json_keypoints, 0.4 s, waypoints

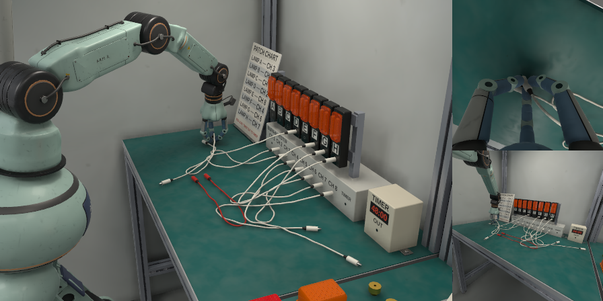R 542 409 26, 2 17 -99, -12 -98 -17, 9, tips 0 -16 144, 9 4 145, -11 4 145. Base. Camera 24 -1136 681, 32 86 -40, 94 -35 -2
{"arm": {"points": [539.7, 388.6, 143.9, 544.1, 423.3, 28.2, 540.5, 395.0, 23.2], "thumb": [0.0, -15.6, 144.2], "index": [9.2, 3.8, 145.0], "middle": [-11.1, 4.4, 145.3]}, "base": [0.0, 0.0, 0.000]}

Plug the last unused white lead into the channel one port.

{"arm": {"points": [525.3, 348.6, 180.5, 550.2, 382.1, 67.5, 541.8, 364.7, 62.3], "thumb": [0.0, -7.3, 140.0], "index": [-7.4, -2.7, 134.5], "middle": [6.6, -2.6, 134.1]}, "base": [-0.1, 0.0, 0.000]}
